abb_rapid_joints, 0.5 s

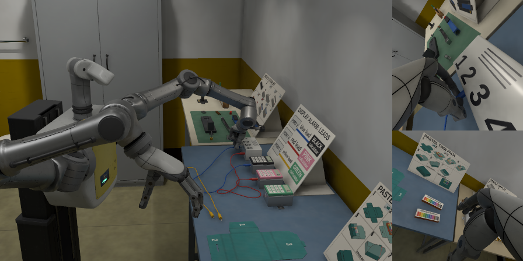R joints 70 120 -47 109 -69 71 -164, 442 -448 378, 0 0 -100, 100 0 0, 104, tips 9 -10 133, 25 112 135, 6 113 135, -11 113 131. L joints 83 78 -117 55 -92 80 -85, 530 712 30, -23 -5 -97, 26 -96 -1, 0, tips 18 -42 122, 19 -62 123, 7 -49 68, -11 -47 60. Torso joints 678. Base. Camera 619 -1275 886, -13 92 -36, 99 15 1
T_ROB_R: MoveAbsJ [69.8,120.3,-46.5,108.7,-69.5,71.3,-164.4], vmax, fine, tool0;
T_ROB_R: g_MoveTo 103.7;
T_ROB_R: Set_thumb [8.8,-10.0,133.1];
T_ROB_R: Set_index [24.9,112.3,134.9];
T_ROB_R: Set_middle [6.5,112.7,135.3];
T_ROB_R: Set_ring [-11.4,113.1,131.3];
T_ROB_L: MoveAbsJ [83.2,77.6,-117.2,54.8,-92.3,79.8,-84.8], vmax, fine, tool0;
T_ROB_L: g_MoveTo 0.0;
T_ROB_L: Set_thumb [18.3,-42.0,122.0];
T_ROB_L: Set_index [19.0,-62.1,122.6];
T_ROB_L: Set_middle [7.1,-49.1,67.5];
T_ROB_L: Set_ring [-10.8,-46.7,60.2];
Set_torso [677.8];
Set_base [0.0,0.0,0.0];

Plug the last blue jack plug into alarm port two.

T_ROB_R: MoveAbsJ [69.7,120.1,-46.4,108.6,-69.6,71.4,-164.4], vmax, fine, tool0;
T_ROB_R: Set_thumb [8.8,-9.9,133.1];
T_ROB_R: Set_index [24.9,112.2,134.9];
T_ROB_R: Set_middle [6.5,112.7,135.4];
T_ROB_R: Set_ring [-11.4,113.0,131.4];
T_ROB_L: MoveAbsJ [82.8,76.6,-116.9,53.0,-92.0,79.8,-85.7], vmax, fine, tool0;
T_ROB_L: Set_thumb [20.3,-68.0,108.0];
T_ROB_L: Set_index [23.9,-39.2,107.7];
T_ROB_L: Set_middle [7.1,-49.2,67.6];
T_ROB_L: Set_ring [-10.8,-46.2,60.1];
Set_base [-0.1,0.0,0.0];
